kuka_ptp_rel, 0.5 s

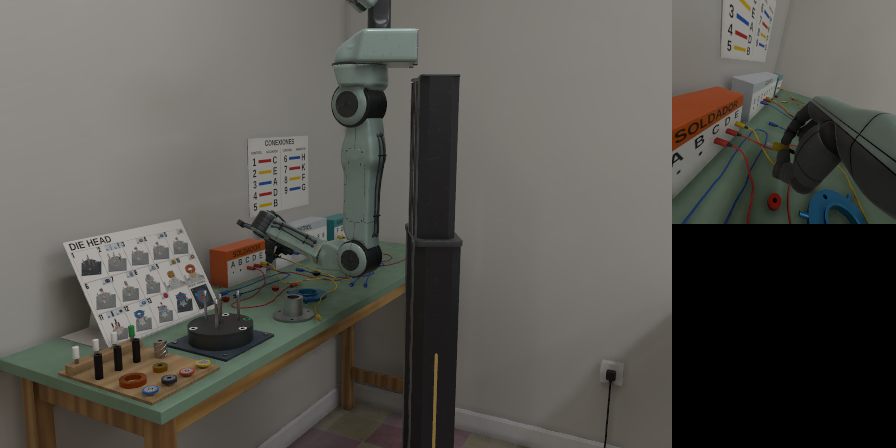R joints 34 -6 112 -54 -80 90, 348 -396 107, 17 -46 -87, -52 -79 32, 0, tips 22 41 129, 25 67 131, 8 53 76, -14 52 67. Torso joints 758. Base. Camera 132 1633 586, 1 -98 -18, -100 -1 0

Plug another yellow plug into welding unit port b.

PTP_REL {A1 -3.19, A2 8.52, A3 -18.81, A4 -4.48, A5 0.39, A6 9.78}
GRIP(0.1)
